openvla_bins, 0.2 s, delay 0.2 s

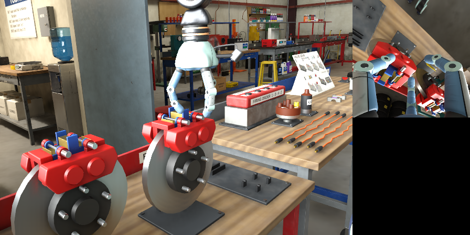R 50 -24 708, 5 97 26, -58 24 -78, 69, tips 0 -47 146, 35 20 147, -34 20 146. Base. Camera 1226, -5 -96 -26

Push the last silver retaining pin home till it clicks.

133 116 132 128 136 129 117 128 128 128 128 128 128 128 128 128 128 128 128
